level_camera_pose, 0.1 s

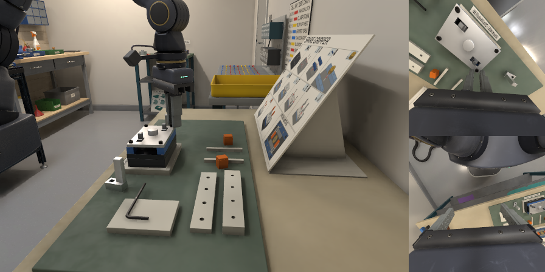R -372 -55 212, 0 100 0, 31 0 95, 110. L -72 182 579, 0 100 0, -54 0 84, 13. Base. Camera 266, 0 36 93, 100 1 0
R407486303500600500531500595110 L482546395500600500446500584013 B500500500

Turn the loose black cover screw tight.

L482545395500600500410500545013
